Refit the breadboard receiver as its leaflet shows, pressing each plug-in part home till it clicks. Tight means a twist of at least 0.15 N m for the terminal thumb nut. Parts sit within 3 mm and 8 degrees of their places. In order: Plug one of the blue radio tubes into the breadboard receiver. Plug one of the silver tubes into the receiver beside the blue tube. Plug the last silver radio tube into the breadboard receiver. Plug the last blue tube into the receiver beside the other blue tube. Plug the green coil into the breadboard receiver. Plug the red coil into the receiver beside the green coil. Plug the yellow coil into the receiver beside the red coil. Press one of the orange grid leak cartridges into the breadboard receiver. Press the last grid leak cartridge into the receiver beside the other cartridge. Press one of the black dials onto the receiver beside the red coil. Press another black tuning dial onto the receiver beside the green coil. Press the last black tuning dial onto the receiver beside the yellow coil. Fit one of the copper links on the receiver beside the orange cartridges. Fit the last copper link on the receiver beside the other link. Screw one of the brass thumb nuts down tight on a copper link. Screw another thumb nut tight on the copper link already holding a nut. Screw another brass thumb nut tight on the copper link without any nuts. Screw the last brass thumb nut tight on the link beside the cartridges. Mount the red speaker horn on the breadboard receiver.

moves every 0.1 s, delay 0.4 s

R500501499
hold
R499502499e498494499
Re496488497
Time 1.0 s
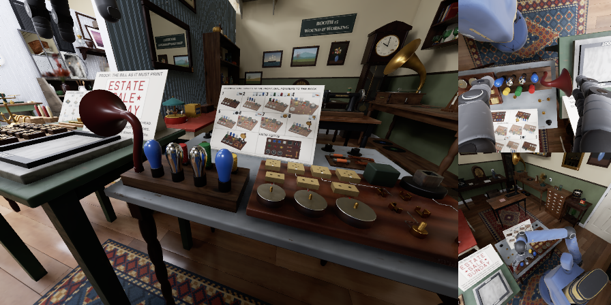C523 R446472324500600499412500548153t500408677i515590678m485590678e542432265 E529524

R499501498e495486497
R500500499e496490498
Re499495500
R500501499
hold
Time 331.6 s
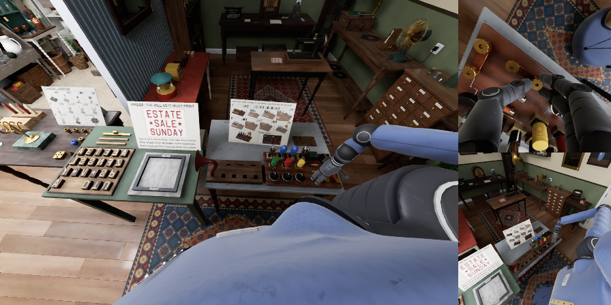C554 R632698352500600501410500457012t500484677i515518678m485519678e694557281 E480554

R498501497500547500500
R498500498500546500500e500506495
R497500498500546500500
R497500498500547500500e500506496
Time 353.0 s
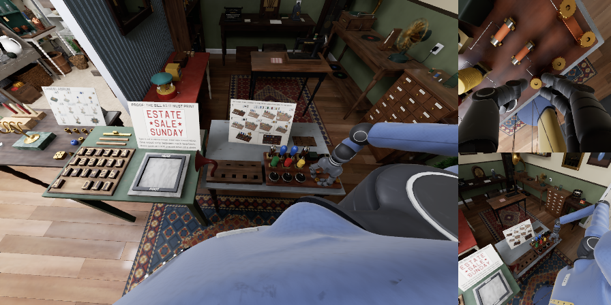C554 R630698352500600499571499429023t500476676i515522678m485522678e693549290 E480554

hold
R500501499500501500500t500504500i500494500m500495500
R500501499500505500500
R500501499500522500500t500504500i500494500m500495500e500503496
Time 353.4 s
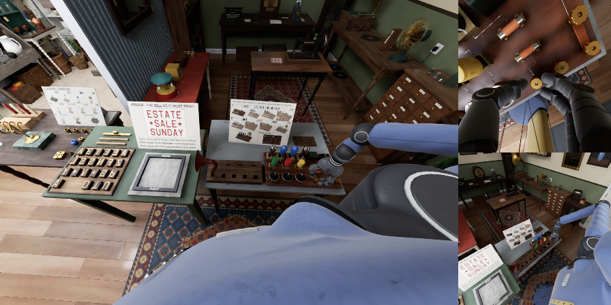C554 R630698352500600500576500435023t500476676i515522678m485522678e693549290 E480554

R500501499500540500500t500504501i500498500m500495500
R500500500500549500500t500504500m500495500
R500500499500550499500t500501499i500497499m500498499e502502496
R500500499500550499500t500504498i500494498m500497498
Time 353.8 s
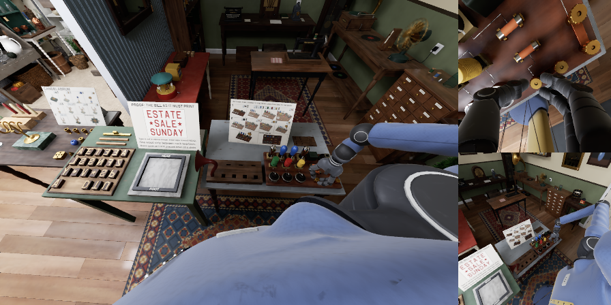C554 R630698352500600499574500433018t500479676i515519679m485519678e693549290 E480554

R500500499500550500500t500506497i500493497m500495497
R500500499500550500500e501503494
R500500499500550499500t500507498i500494498
R500500499500550499500
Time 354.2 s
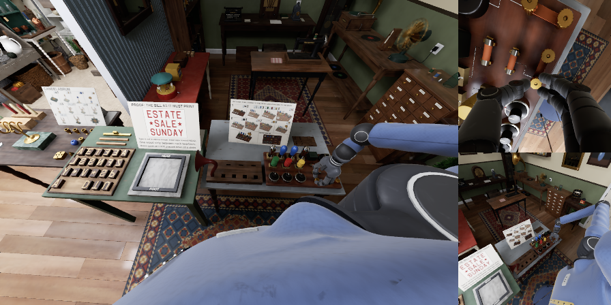C554 R631698352500600499519499402014t500481677i515517679m485516679e693550289 E480554

R500500498500549500500e501502494
R500500498500550500500
R500500498500550500500
R500500498500550500500e501501495
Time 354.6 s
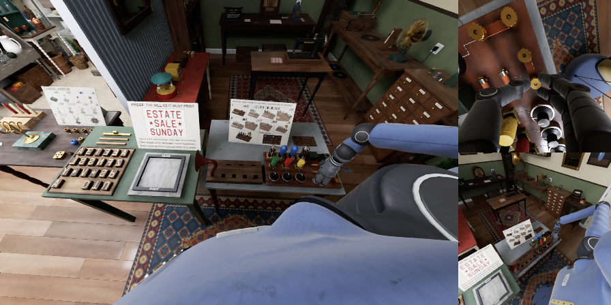C554 R631698352500600500448500415012t500481676i515516678m485515678e693551288 E480554

R500500498500549500500
R499500497500547499500e501504495
R499500497500544499500
R499500498500537500500
